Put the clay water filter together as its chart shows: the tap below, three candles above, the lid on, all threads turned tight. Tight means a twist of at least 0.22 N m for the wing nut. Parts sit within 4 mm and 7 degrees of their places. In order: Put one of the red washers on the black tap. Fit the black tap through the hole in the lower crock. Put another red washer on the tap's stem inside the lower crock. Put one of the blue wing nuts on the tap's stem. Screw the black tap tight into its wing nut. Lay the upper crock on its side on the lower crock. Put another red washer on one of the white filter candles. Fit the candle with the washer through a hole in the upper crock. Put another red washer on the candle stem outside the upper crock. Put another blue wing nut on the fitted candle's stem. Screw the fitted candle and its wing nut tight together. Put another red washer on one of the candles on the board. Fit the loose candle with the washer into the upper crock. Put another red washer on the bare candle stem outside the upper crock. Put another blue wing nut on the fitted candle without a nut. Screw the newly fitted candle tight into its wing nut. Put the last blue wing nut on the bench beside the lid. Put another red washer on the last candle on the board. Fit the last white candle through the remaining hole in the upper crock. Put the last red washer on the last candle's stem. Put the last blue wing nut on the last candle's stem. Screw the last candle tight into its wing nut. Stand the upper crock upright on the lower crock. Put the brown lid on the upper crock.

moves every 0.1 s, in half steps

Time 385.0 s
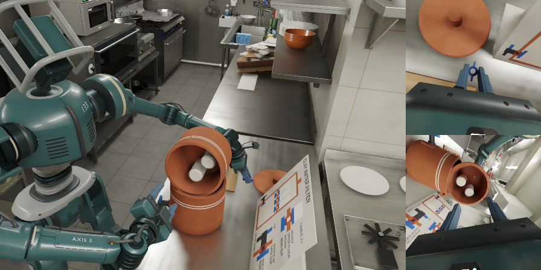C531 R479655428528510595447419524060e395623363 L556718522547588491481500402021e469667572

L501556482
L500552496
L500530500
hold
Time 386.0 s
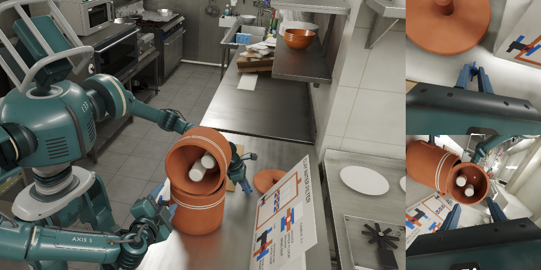C531 R479655428528510595447419524060e395623363 L556728519549587490481500402021e468672568

L500510500
L500512500
L500510500
L500500500
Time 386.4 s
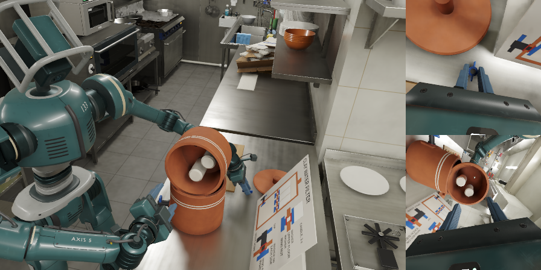C531 R479655428528510595447419524060e395623363 L556729519549586490481500402021e468672568

hold
hold
hold
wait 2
L500500500500500500517
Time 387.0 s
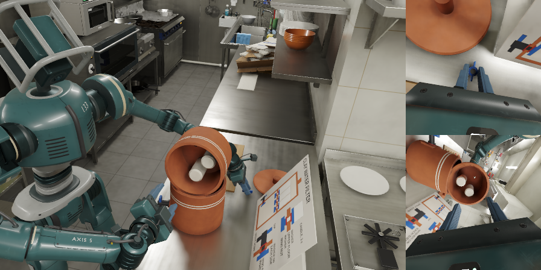C531 R479655428528510595447419524060e395623363 L556729519549587490481500402021e468672568

hold
hold
hold
hold
hold
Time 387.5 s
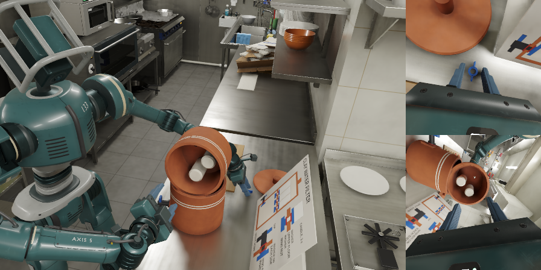C531 R479655428528510595447419524060e395623363 L556729519549587490481500402038e468672568

L498476499
L496452500502500501503
L481446505501498503500
L456458511499498509500
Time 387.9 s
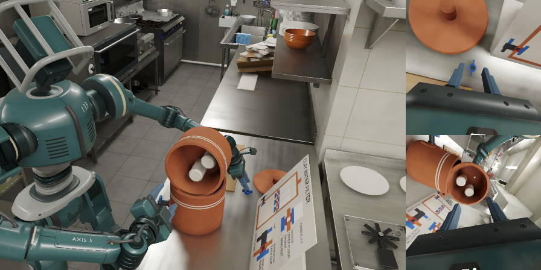C531 R479655428528510595447419524060e395623363 L553720520548587491482500402041e468669571

L421476528498496515500
L394488542498494520500
L387494554499494522500
L393494560499496522500
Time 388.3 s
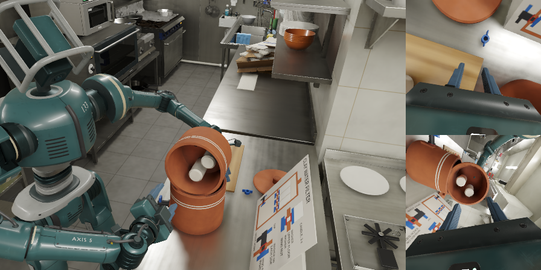C531 R479655428528510595447419524060e395623363 L532717530535593491485496401041e461657586

L413494553499498518500
L439494541499498513500
L455494534501498510500
L458494533501498510500
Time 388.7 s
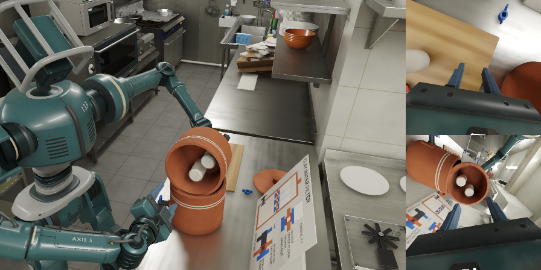C531 R479655428528510595447419524060e395623363 L518716539526596492487495401041e461628593

L453494540500498512500
L440492567501498514500
L426488596502500517500
L431484615505500519500
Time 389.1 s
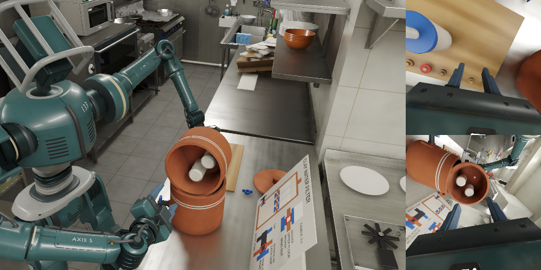C531 R479655428528510595447419524060e395623363 L506715551517598492488494401041e461602587

L443486622507502520500
L462492621508506518500
L480496613508510518500
L499500590508510514500
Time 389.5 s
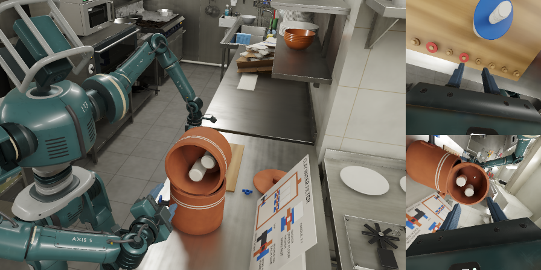C531 R479655428528510595447419524060e395623363 L498713579503600498484499401041e454596589

L510504559506508510500
L509504528
L504502509
hold
hold
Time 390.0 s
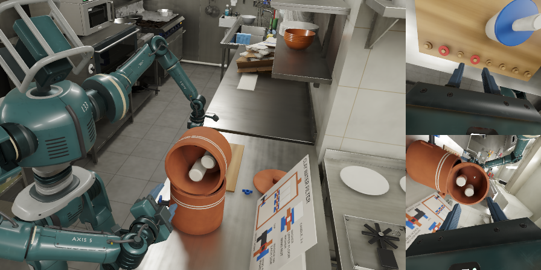C531 R479655428528510595447419524060e395623363 L500714585500600500482500402041e453599591

hold
hold
hold
L499520497
L500540496
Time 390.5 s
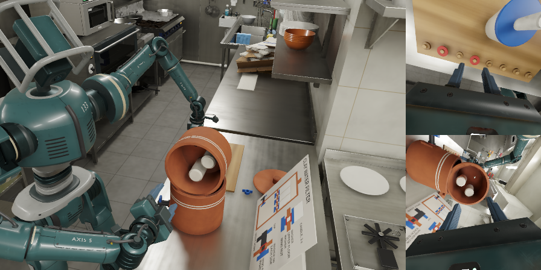C531 R479655428528510595447419524060e395623363 L499717584500600500481500402041e454600591

L500552496
L500554496
L499548497
L500536500502500501500
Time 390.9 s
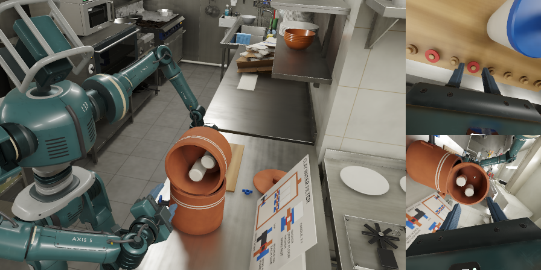C531 R479655428528510595447419524060e395623363 L500726584500600500482500402041e458609592

L500520500
L500506500
hold
L500498500500500500460
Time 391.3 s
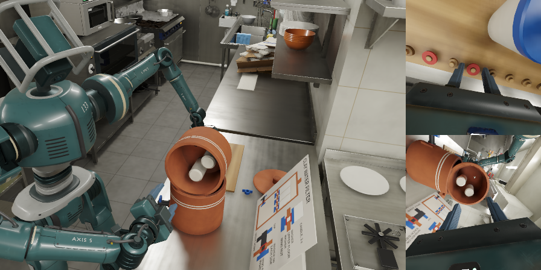C531 R479655428528510595447419524060e395623363 L500729583500600501482501402041e458611592

L500500500
hold
hold
hold
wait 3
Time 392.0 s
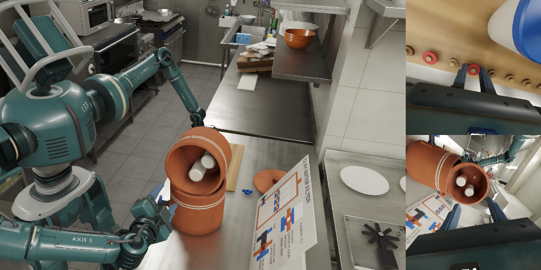C531 R479655428528510595447419524060e395623363 L500729584500600501482501402028e458611592

L500478500
L501456498
L507436495
L512424488
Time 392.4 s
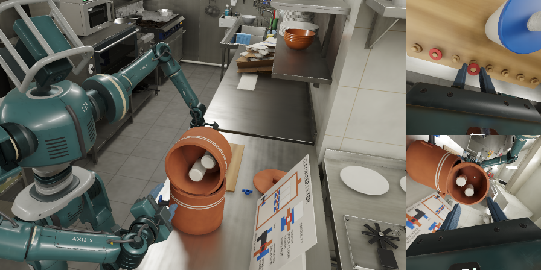C531 R479655428528510595447419524060e395623363 L500721583500600501482501402028e457604591

L522404483498500499500
L528390479
L538384471
L544394465
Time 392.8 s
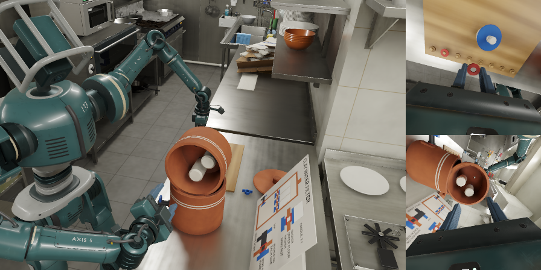C531 R479655428528510595447419524060e395623363 L506698579500600500481501402028e451592588

L553428461
L553468461
L536512475
L515536490
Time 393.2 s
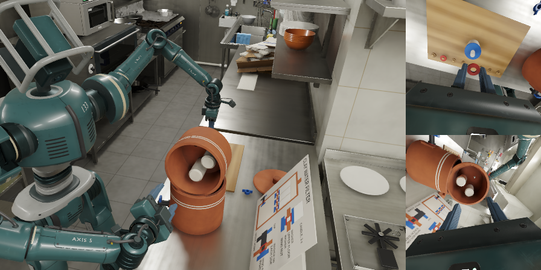C531 R479655428528510595447419524060e395623363 L516689572500600501481500402028e455593587

L503530499
hold
hold
hold
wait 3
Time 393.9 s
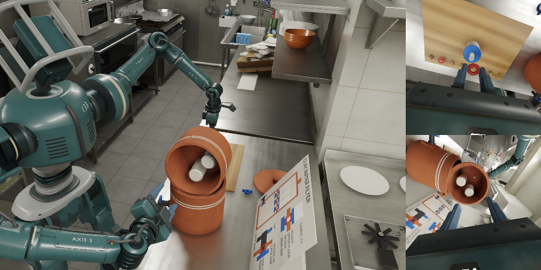C531 R479655428528510595447419524060e395623363 L516693572500600500481500402028e456595587

L510502503
L520506505
L522512506
L518512506
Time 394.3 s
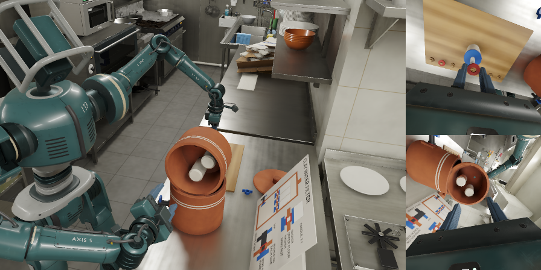C531 R479655428528510595447419524060e395623363 L519694572500600500481500402028e458598587

L510508503
hold
hold
hold
L500502500
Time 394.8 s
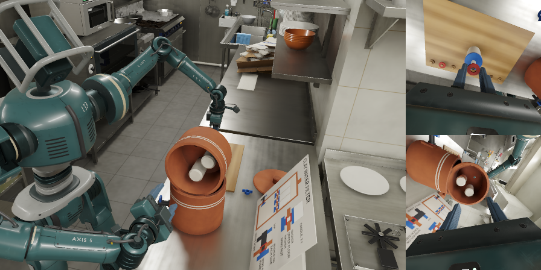C531 R479655428528510595447419524060e395623363 L521695573500600500481500402028e459600588

L500506500
L500510500
L500512500
L500512500
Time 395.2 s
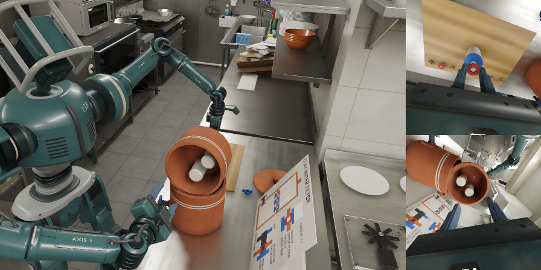C531 R479655428528510595447419524060e395623363 L520698573500600500481500402028e459601588

L500512500
L500510500
L500510500
L500512500
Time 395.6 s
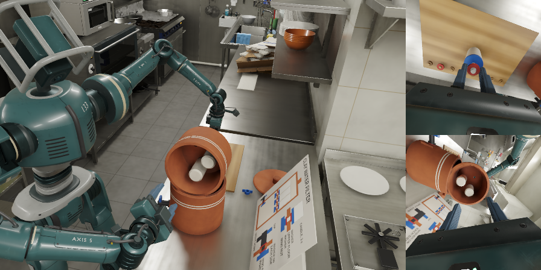C531 R479655428528510595447419524060e395623363 L520700573500600500481500402028e460602588

L500512500
L500512500
L500512500
L500512500
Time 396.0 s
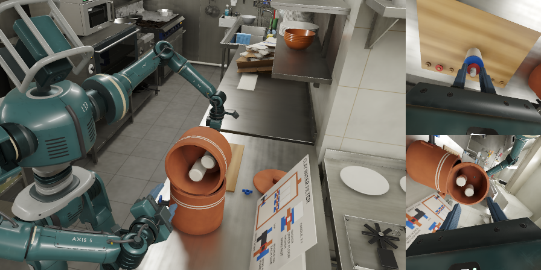C531 R479655428528510595447419524060e395623363 L520703573500600500482500402028e460604588

L500510500
L500510500
L500512500
L500510500
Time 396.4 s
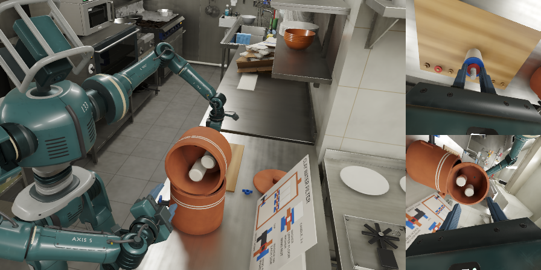C531 R479655428528510595447419524060e395623363 L521705573500600500481500402028e461606589

hold
L500500500
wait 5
L500498500
L500496500500500500540
hold
